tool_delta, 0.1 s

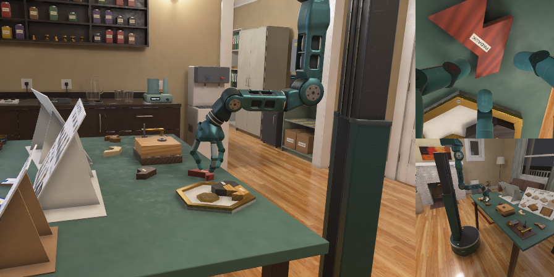R 14 337 1180, 0 100 0, 98 0 -22, 47, tips 0 -27 153, 37 22 153, -22 13 153. Base. Camera 386, 1 20 98, 100 -3 0

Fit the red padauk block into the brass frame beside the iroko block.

R499501518500500500499t500500500i500499500m499500500 B500500500
